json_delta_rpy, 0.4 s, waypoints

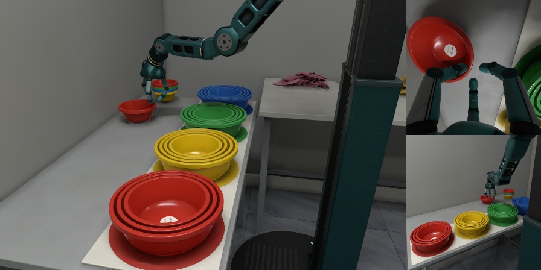R 617 -185 101, 8 -4 -100, -87 48 -9, 29, tips 0 -23 152, 20 11 152, -20 11 152. Base. Camera 119 992 495, 22 -89 -40, -97 -24 -1

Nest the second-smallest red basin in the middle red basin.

{"arm": {"position": {"x": 7.3, "y": 18.7, "z": -10.3}, "rotation": {"roll": 0.5, "pitch": 0.1, "yaw": 2.1}, "thumb": {"thumb_x": 0.0, "thumb_y": -0.1, "thumb_z": 0.5}, "index": {"index_x": -0.2, "index_y": 0.4, "index_z": 0.0}, "middle": {"middle_x": 0.1, "middle_y": 0.5, "middle_z": 0.0}}, "base": {"forward": -0.1, "left": 0.0, "turn_left": 0.0}}
